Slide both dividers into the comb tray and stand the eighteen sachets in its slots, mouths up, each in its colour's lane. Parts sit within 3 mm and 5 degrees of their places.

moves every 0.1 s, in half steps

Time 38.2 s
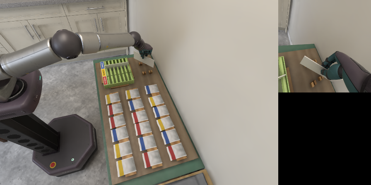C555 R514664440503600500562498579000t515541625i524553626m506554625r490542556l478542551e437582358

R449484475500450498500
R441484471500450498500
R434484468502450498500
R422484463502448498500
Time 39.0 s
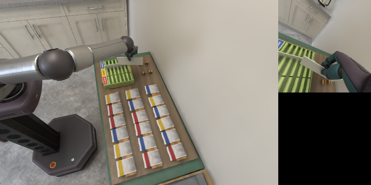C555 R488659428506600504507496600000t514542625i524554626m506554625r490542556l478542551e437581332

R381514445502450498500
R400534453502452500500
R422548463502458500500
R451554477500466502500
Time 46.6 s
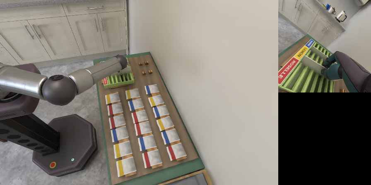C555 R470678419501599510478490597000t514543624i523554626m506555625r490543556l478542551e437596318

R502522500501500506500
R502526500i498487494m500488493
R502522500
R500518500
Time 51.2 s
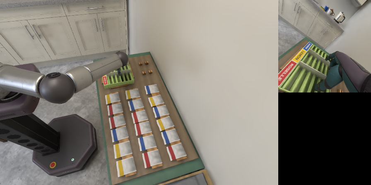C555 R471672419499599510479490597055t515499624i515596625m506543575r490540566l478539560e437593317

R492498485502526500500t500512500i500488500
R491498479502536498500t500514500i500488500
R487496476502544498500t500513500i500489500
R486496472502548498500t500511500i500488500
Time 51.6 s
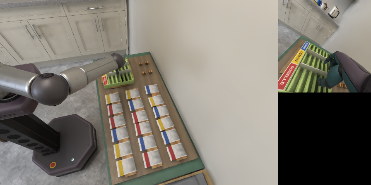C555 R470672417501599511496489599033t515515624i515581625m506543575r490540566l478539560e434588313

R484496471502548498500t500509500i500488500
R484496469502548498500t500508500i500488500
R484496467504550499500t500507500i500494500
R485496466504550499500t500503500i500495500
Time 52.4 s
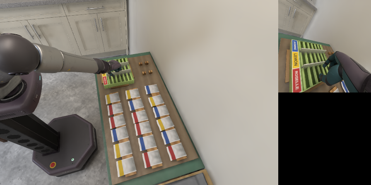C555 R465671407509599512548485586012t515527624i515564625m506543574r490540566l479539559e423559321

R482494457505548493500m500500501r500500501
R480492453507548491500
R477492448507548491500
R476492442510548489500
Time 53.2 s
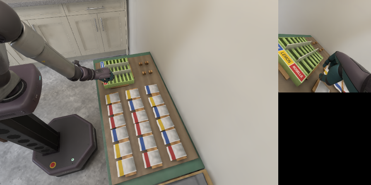C555 R459669391526596514580471552013t515527624i516566626m506543575r490540566l479539560e415547333

R461512416517534468500
R461526418519530464500
R463544422519526462500
R465560432519520462500
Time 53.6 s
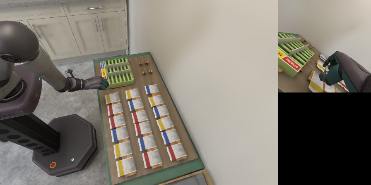C555 R454672376547587516581450532013t515527624i516566626m506543575r490540566l479539560e425560326

R470572443518514462500
R476572458515508468500
R480564471510504473500
R486546482506502483500
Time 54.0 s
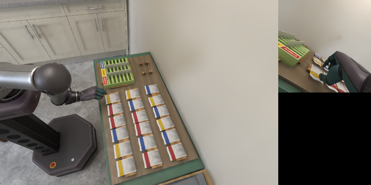C555 R451681369562576519573435522013t515527624i516566626m506543575r490540566l479539560e437588321

R491526491
hold
R498504500500500498500
hold
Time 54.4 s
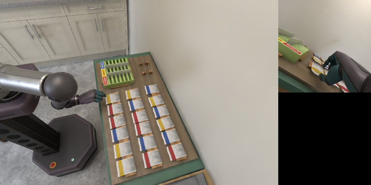C555 R450685367566572520569431521013t515527624i516566626m506543575r490540566l479539560e438595320

hold
R502508502500502500500
R508518503
R511528506
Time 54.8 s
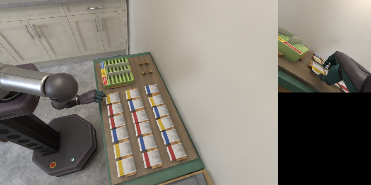C555 R450686368566572520569431520013t515527624i516566626m506543575r490540566l479539560e438597321

R515530506
R517526506
R519518507
R521510507
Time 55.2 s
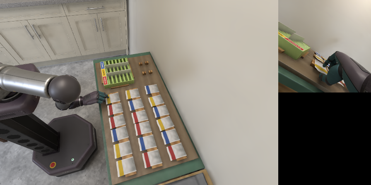C555 R453691369567572520569431520013t515527624i516566626m506543575r490540566l479539560e439600322

R523504507
R518500505
R510500501
hold
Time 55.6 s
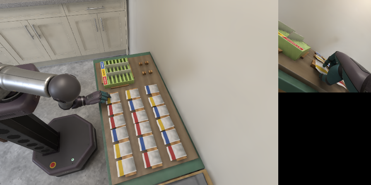C555 R456692370566572520569431520012t515528624i516566626m506543575r490540566l479539560e439599322

hold
hold
R500496500t500505500i500494500
R500490500
R500486500i500494500
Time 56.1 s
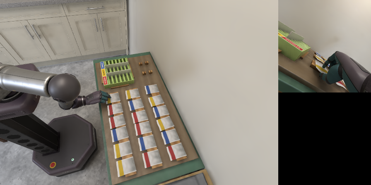C555 R456691370566572520569431520006t515531624i515562626m506543575r490540566l479539560e439599322

R498482500t500504500i500495500
R498484500t500503499i501495498m500500499r500500499
R498484500t500506498i501492497m500500497r500500497l500500498
R500484500t501510497i502489496l500500497
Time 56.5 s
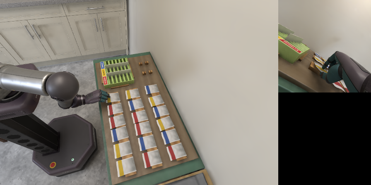C555 R456689370566572520569431520001t515535624i516557624m506544573r490540565l479539559e439596322

R500484500i501492497m500500497r500500497
R500486500m500500497r500500497l501500497
R500486500t500508498i501493498m500500497r500500497e495488493
R504478503m500500497r500500497l501501498e493478493
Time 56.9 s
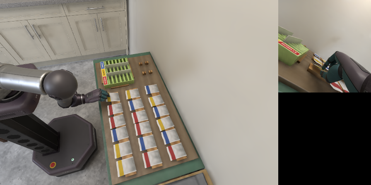C555 R457686370566572520569431520000t516537623i516555624m506544570r490540561l479539555e438594322

R506464503498502502500i501493498m500500497r500500497l500500498
R507440509497502508500t501508497i502492497m500500497l500500498
R506416517496502514500i501491497m500500497r500501497l500500498
R502390531494504525500t501507498m500500497l500501498
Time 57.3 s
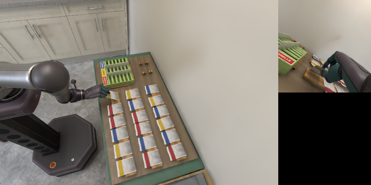C555 R458677372563575518572434520000t515539623i516554624m506544566r490540558l479540553e435583321

R496376544491504533500m500500497e399298516
R491378565488504539500r500501499l500501499e376296533
R484388585488504539500m500501498l500501499
R483406607491504537500
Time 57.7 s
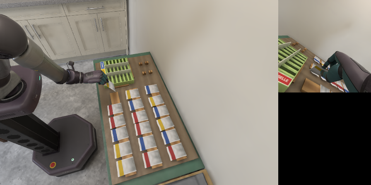C555 R457659381548587511585451522000t515539623i516554625m506545563r490541557l478541552e419552326

R483422621493504533500t501507498r499501499
R485438631494504531500
R487450635493504533500e440450580
R487466635493504537500e468474572
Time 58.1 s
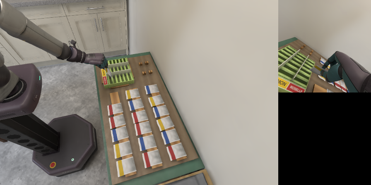C555 R455651399534594507591465522000t515539623i516554625m506545563r490542556l478542551e404537340

R489480632492506541500e493496564
R491498618492506543500e518514555
R492510598494506544500
R494516572495504538500
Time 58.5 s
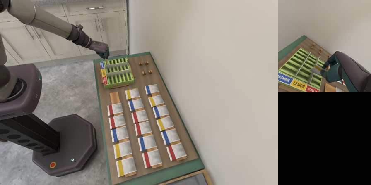C555 R453649419512599502597488520000t515539623i516554625m506545563r490542556l478542551e405538349

R495516548496502530500
R496512526497502518500
hold
hold
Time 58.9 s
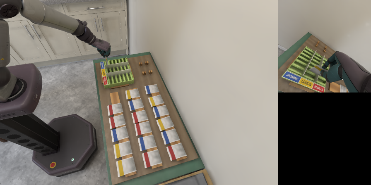C555 R452652425499600500598501518000t515539623i516554625m506545563r490542556l478542551e409541352

hold
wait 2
Rt502507498r500501499
R499498496
hold
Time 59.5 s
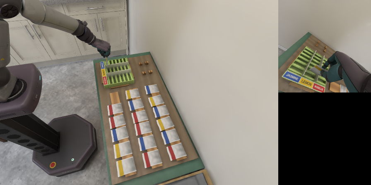C555 R452652425499600500598501518000t516539623i516554625m506545563r490543556l478542551e409542352

hold
R497520495500496500500
R497542495502494500500
R497568495
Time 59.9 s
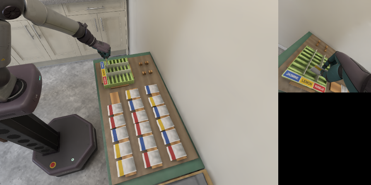C555 R452654425499600500598501519000t516539623i516554625m506545563r490543556l478542551e411543352

R498580498
R498586498
R498584500500500498500
R498572500
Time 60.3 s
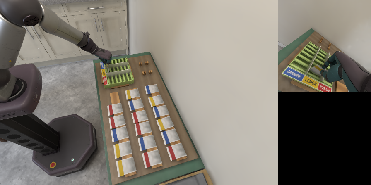C555 R452669425499600500598501521000t516539623i516554625m506545563r490543556l478542551e417550357

R498560498
R498542498
R499528496
R498514498
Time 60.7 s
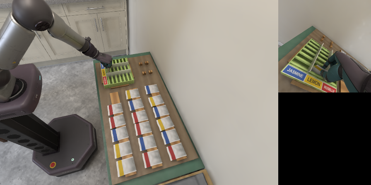C555 R452676425499600500598501521000t516539623i516554625m506545563r490543556l478542551e422555360

hold
hold
hold
hold
Rt500499500i500502500l501500500
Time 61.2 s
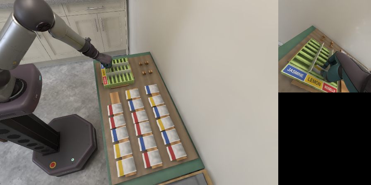C555 R452677425499600500598500521000t516539623i516554625m506545563r490543556l478542551e422556360

Rt501500500
Rt500501500i500502500
Rt500501500i500502500
Ri500502500
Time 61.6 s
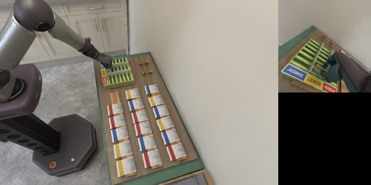C555 R452677425499600500598500521000t516539623i516558625m506545563r490543556l479542551e422556360

Ri499502500
Ri499502500
Ri499502500
Ri501503500
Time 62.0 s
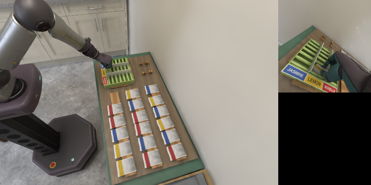C555 R452677425499600500598500521000t516539623i516560625m506545563r490543556l479542551e422556360

hold
Ri501503500
Ri501503500
hold
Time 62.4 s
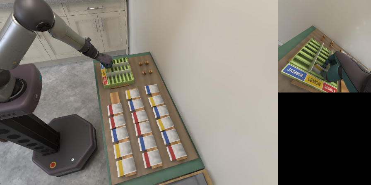C555 R452677425499600500598500521000t516539623i517563625m506545563r490543556l479542551e422556360

Ri501502500
R500492498i501502500
R498476498i501503500
R500452498i501503500
R499424496i501503500e463452473
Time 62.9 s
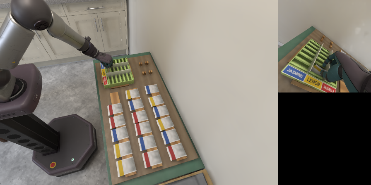C555 R452674425499600500598500521002t516539623i518567625m506545563r490543556l479542551e421554359

R506412483501502492500i501504501
R520420458503508478500i502504501
R534442434505512466500
R542470417506514458500
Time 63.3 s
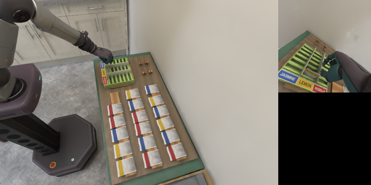C555 R455662420508600501598492518004t516539623i520571626m506545563r490543556l479542551e414545355

R547490412508510455500e508504475
R549506408509508453500e528524472
R551514408509504453500e545540470
R552520406507502452500e555554469
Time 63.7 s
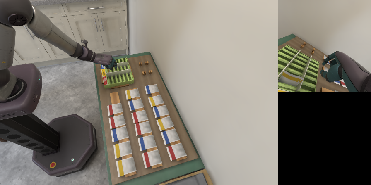C555 R463661408530595504595470512004t516539623i521571626m506545563r490543556l479542551e416547350

R552526406507498450500
R552538402507494450500
R552554404508490455500
R549574408508486459500
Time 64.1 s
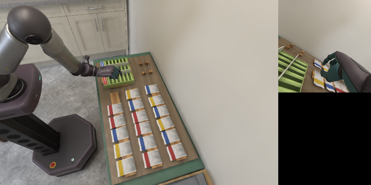C555 R472665393553584507584446511004t516539623i521571626m506545563r490543556l479542551e426559345

R544588419507484467500
R534596434505482477500
R523586453502484486500
R514570470501486492500
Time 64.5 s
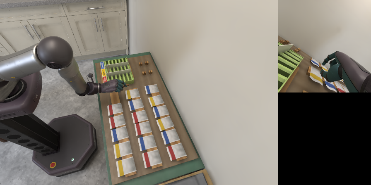C555 R481680380567573516571432516004t516539623i521571626m506545563r490543556l479542551e436578340

R506546483
R503526490
hold
hold
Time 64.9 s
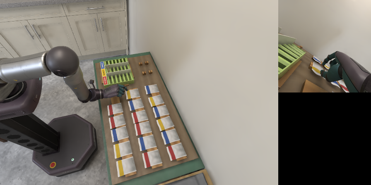C555 R482686378567572518569430519004t516539623i521571626m506545563r490543556l479542551e439584339

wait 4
R498498502
hold
hold
hold
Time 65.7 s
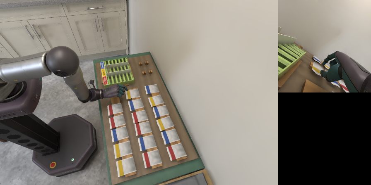C555 R482686378567572518569430519004t516539623i521571626m506545563r490543556l479542551e439584339

hold
R502506500t499488501i495495500m500499511r500498510l501498508
R506514501
R510524501
R514528502i498498499r500499503l500499502
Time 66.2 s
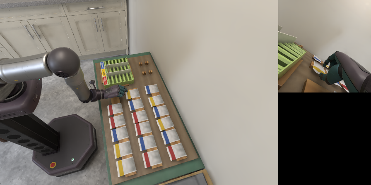C555 R483688378567572518569431519012t515528624i516567626m507544573r490541565l479540558e439586339

R518524505r500500501l500500501
R520518505
R523508507
R523504507
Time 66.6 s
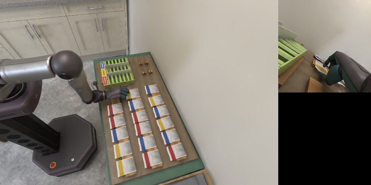C555 R485691379567572518569430519013t515527624i515566625m507544574r490540566l479539559e440589340

R518500505
hold
hold
hold
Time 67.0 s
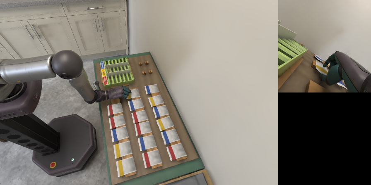C555 R488692380567572518569431519013t515527624i515566625m507544574r490540566l479539559e440589340

hold
R500494500t500505500i500496500
R498490500e497492490
R498486500e497488492
R498484500t500504500i500496500
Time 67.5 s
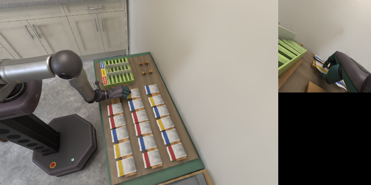C555 R488691380567572518569431519007t515532624i515563625m507544574r490540566l479539559e440588340

R500482500t500504500i500496500
R500482500t500504500
R500484500t500504500i500496500
R500484500t500504500i500496500
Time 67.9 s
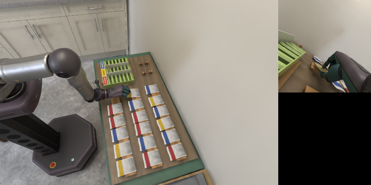C555 R488688380567572518569431519002t515535624i516559625m507544574r490540566l479539559e439586339

R500486498t500505500i501495500
R502484498t500503499i500497499
R502476500t501507497i501493497m500500498r500500498l500500498
R504464503499500504500t501510496i502489496m500500497r500500497
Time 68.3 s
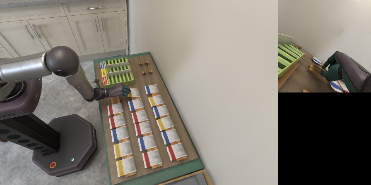C555 R489686380567572518569430519000t515538624i516557625m507544574r490541566l479539559e438583339

R503438508499504510500i502490496l501500497
R500414516498508516500t501509497m500500497r500500497
R490390527496514526500m500500497r500500497l501501498
R477378537495516534500i501491497m500500497l500500498
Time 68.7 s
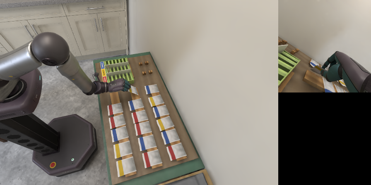C555 R489675382562577515575436517000t515540623i517555625m507544570r490540562l479540556e433569340

R460378555494518540500m500500497r500500497l500500498
R445388573496516542500
R434404592497512538500m500500497r500501497l500501498
R429422603497508534500
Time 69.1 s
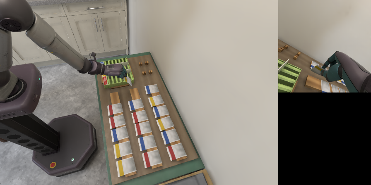C555 R482657392546589508588454511000t515540623i516555625m507544567r490540559l479540554e414545348

R426438611497504532500e412436554
R425452615497500534500m500500497r500501498l500501498e427454548
R425468615498496540500e444470540
R430484609498492544500e465482535
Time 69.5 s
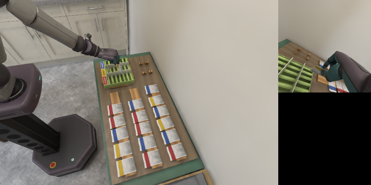C555 R470649409529596506595471511000t515540623i516555625m507544563r490542557l478541552e402536356

R440500597497490546500m500501499r499501499e488498525
R450510580496488542500
R464516557497488536500
R474514539498490528500
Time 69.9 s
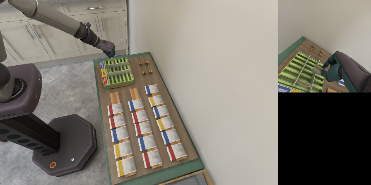C555 R461650423508600505598491516000t515540623i516555625m507545562r490542556l478542551e401537359

R485510520499494518500
hold
hold
hold
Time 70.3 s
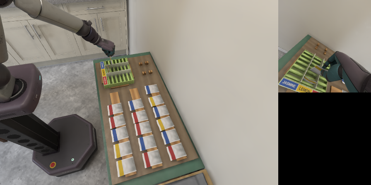C555 R458651427498600505598501519000t515540623i516555625m507545562r490542556l478542551e403538359

hold
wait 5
R496520497498502500500
R496544497
R496570499
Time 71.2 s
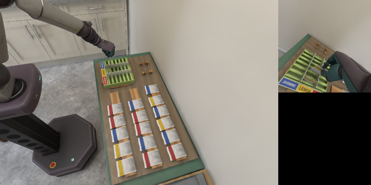C555 R458654427498600504598501519000t515540623i516555625m507545562r490542556l478542551e404539360

R498584500498500500500
R498588500
R498584498
R498572498
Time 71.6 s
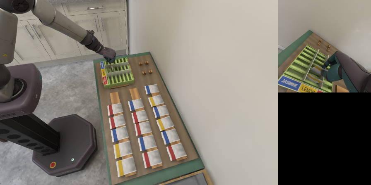C555 R458667427498600503598502519000t515540623i516555625m507545562r490542556l478542551e411546366

R496560497
R498542498t503508498
R498528498
R498514498
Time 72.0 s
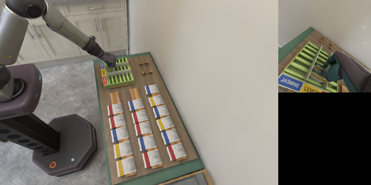C555 R458675427498600503598502519000t515540623i516555625m507545562r490542556l478542551e415551370

hold
hold
hold
hold
Rt499500500i500502500l501500500
